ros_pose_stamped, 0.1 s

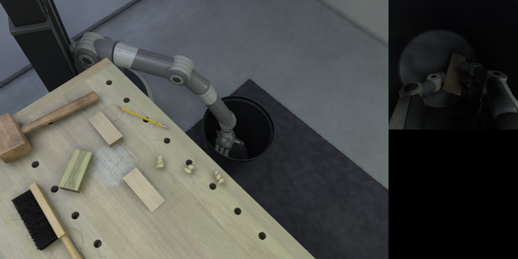R 612 -421 93, 4 -26 -97, -81 -57 12, 29, tips 0 -29 176, 30 23 178, 0 23 178, -30 29 179. Camera 118 -961 1664, 21 41 -89, 94 -32 7
pose: {position: {x: 0.6115, y: -0.4213, z: 0.0929}, orientation: {x: 0.883, y: -0.450, z: 0.078, w: 0.106}}
gripper: {position: 0.0292}
thumb: {thumb_x: 0.0000, thumb_y: -0.0290, thumb_z: 0.1762}
index: {index_x: 0.0303, index_y: 0.0235, index_z: 0.1776}
middle: {middle_x: 0.0000, middle_y: 0.0235, middle_z: 0.1776}
ring: {ring_x: -0.0303, ring_y: 0.0290, ring_z: 0.1787}

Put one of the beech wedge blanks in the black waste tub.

pose: {position: {x: 0.6115, y: -0.4213, z: 0.0915}, orientation: {x: 0.883, y: -0.450, z: 0.078, w: 0.106}}
gripper: {position: 0.0308}
thumb: {thumb_x: 0.0000, thumb_y: -0.0305, thumb_z: 0.1762}
index: {index_x: 0.0303, index_y: 0.0239, index_z: 0.1777}
middle: {middle_x: 0.0000, middle_y: 0.0239, middle_z: 0.1777}
ring: {ring_x: -0.0303, ring_y: 0.0305, ring_z: 0.1787}
